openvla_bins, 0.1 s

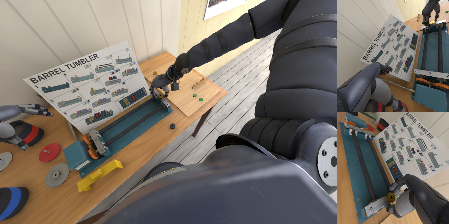R -43 -86 597, 0 52 85, -98 -17 11, 34, tips 15 22 124, 23 71 126, 6 72 126, -10 40 66, -21 39 59. L -434 57 371, 0 53 85, -8 85 -52, 96, tips 15 12 123, 21 -106 124, 4 -106 125, -13 -107 122, -28 -104 102. Base. Camera 1387, 0 -52 -85

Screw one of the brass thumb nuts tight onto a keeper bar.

127 128 128 128 121 117 91 128 128 128 128 128 128 128 128 128 128 128 128 128 128 128 128 128 128 128 128 128 255 128 128 128 128 128 128 128 128 128 128 128 128 128 128 128 128 128 128
